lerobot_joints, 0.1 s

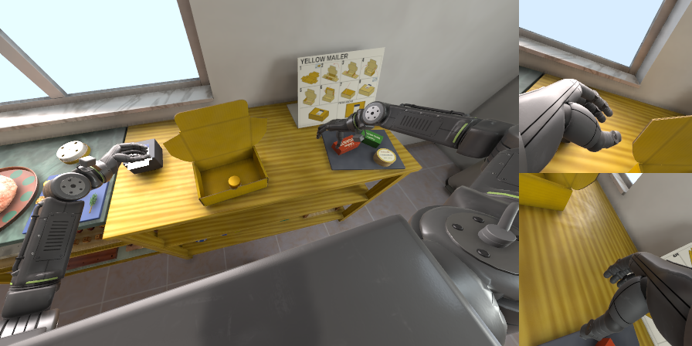R joints 69 80 -93 90 109 -33 -36, 492 -421 111, 0 0 -100, 85 53 0, 71, tips 13 -3 104, 18 81 105, 3 81 105, -11 81 102, -22 79 90. L joints 12 43 -9 100 75 -40 40, 566 233 188, 22 -85 -47, -97 -25 0, 22, tips 13 -22 105, 18 -57 105, 3 -57 105, -11 -57 102, -23 -59 92. Torso joints 796. Base. Head -17 58. Camera 119 -21 632, 50 -15 -85, -29 -96 0
{"right_j1.pos": 69.1, "right_j2.pos": 79.7, "right_j3.pos": -92.8, "right_j4.pos": 90.1, "right_j5.pos": 109.1, "right_j6.pos": -33.5, "right_j7.pos": -36.3, "right_grip.pos": 88, "right_thumb_x.pos": 12.7, "right_thumb_y.pos": -2.6, "right_thumb_z.pos": 104.4, "right_index_x.pos": 17.7, "right_index_y.pos": 80.9, "right_index_z.pos": 105.2, "right_middle_x.pos": 3.2, "right_middle_y.pos": 80.7, "right_middle_z.pos": 105.1, "right_ring_x.pos": -10.5, "right_ring_y.pos": 81.1, "right_ring_z.pos": 102.4, "right_little_x.pos": -22.4, "right_little_y.pos": 79.0, "right_little_z.pos": 90.1, "left_j1.pos": 11.6, "left_j2.pos": 42.5, "left_j3.pos": -9.2, "left_j4.pos": 100.2, "left_j5.pos": 75.3, "left_j6.pos": -40.4, "left_j7.pos": 39.7, "left_grip.pos": 27, "left_thumb_x.pos": 12.9, "left_thumb_y.pos": -22.1, "left_thumb_z.pos": 104.8, "left_index_x.pos": 17.6, "left_index_y.pos": -56.8, "left_index_z.pos": 104.8, "left_middle_x.pos": 3.0, "left_middle_y.pos": -56.9, "left_middle_z.pos": 105.0, "left_ring_x.pos": -10.6, "left_ring_y.pos": -56.9, "left_ring_z.pos": 102.3, "left_little_x.pos": -22.8, "left_little_y.pos": -58.7, "left_little_z.pos": 92.2, "t1.pos": 796.1, "forward.pos": 0.0, "left.pos": 0.0, "turn_left.pos": 0.0, "pan.pos": -16.9, "tilt.pos": 58.0}

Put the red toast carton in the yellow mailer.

{"right_j1.pos": 67.7, "right_j2.pos": 80.5, "right_j3.pos": -91.3, "right_j4.pos": 80.6, "right_j5.pos": 111.7, "right_j6.pos": -33.0, "right_j7.pos": -34.4, "right_grip.pos": 88, "right_thumb_x.pos": 12.8, "right_thumb_y.pos": -2.9, "right_thumb_z.pos": 104.3, "right_index_x.pos": 17.6, "right_index_y.pos": 81.1, "right_index_z.pos": 105.1, "right_middle_x.pos": 3.3, "right_middle_y.pos": 81.2, "right_middle_z.pos": 105.1, "right_ring_x.pos": -10.5, "right_ring_y.pos": 81.6, "right_ring_z.pos": 102.4, "right_little_x.pos": -23.1, "right_little_y.pos": 81.7, "right_little_z.pos": 88.8, "left_j1.pos": 11.7, "left_j2.pos": 42.5, "left_j3.pos": -9.2, "left_j4.pos": 100.2, "left_j5.pos": 75.3, "left_j6.pos": -40.4, "left_j7.pos": 39.7, "left_grip.pos": 28, "left_thumb_x.pos": 13.0, "left_thumb_y.pos": -22.2, "left_thumb_z.pos": 104.9, "left_index_x.pos": 17.6, "left_index_y.pos": -57.3, "left_index_z.pos": 105.1, "left_middle_x.pos": 3.0, "left_middle_y.pos": -57.0, "left_middle_z.pos": 105.0, "left_ring_x.pos": -10.6, "left_ring_y.pos": -57.4, "left_ring_z.pos": 102.6, "left_little_x.pos": -22.8, "left_little_y.pos": -58.9, "left_little_z.pos": 92.2, "t1.pos": 796.1, "forward.pos": 0.0, "left.pos": -0.1, "turn_left.pos": 0.0, "pan.pos": -17.1, "tilt.pos": 57.9}
